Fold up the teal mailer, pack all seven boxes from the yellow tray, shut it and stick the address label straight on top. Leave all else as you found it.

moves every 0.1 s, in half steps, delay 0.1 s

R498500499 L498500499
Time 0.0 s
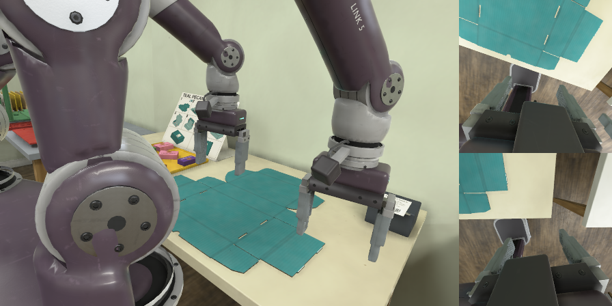C519 R547564341500600500585500447094e500461318 L501558394500600500585500447094e444467374

E510505
E534516
E562530
R499498502 E579538
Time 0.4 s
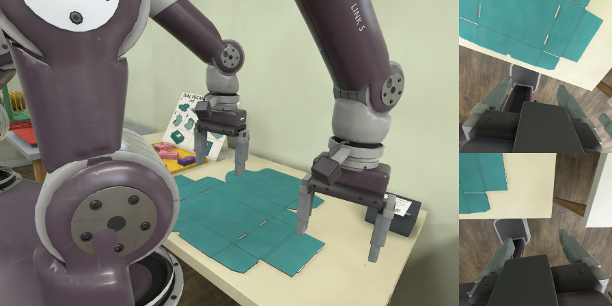C519 R547564341500600500585501447094e500461318 L501558394500600500585500447094e444467374

E574536
E549524
hold
hold
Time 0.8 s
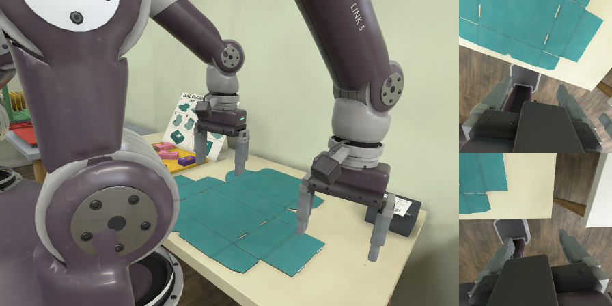C519 R547564341500600500585501447094e500461318 L501558394500600500585500447094e444467374

hold
hold
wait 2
R499498498 L498496501
R499488498e500488500 L498486501e500488500
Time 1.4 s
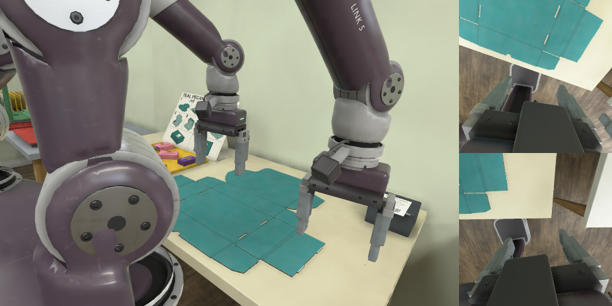C519 R547564341500600500585501447094e500461318 L501558394500600500585500447094e444467374

R497470499e500472500 L500472500e500472500
R497456499e497458499 L499458498e500460500
R497452499e497456499 L497452499e497456499
R498452501e497456499 L497452499e497456499
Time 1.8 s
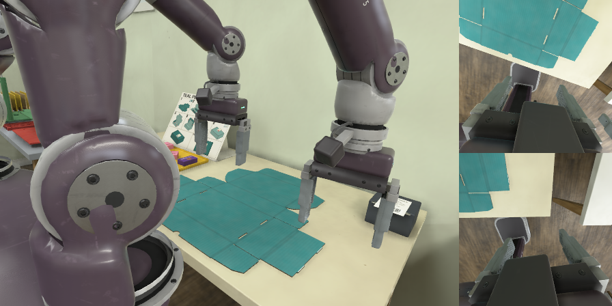C519 R547557341500600501585500447094e499456318 L501551394500600500585500447094e443462374

R498460501e501460502 L497460499e500458500
R500474500e506468501 L499474498e504468502
hold
hold
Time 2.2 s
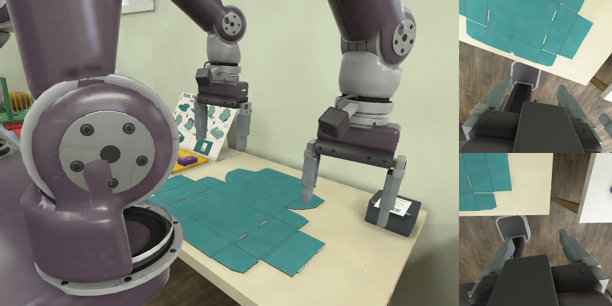C519 R547550341500600500585501447094e500447318 L501544394500600499585500447094e443453374

L498500501
hold
hold
B502502498
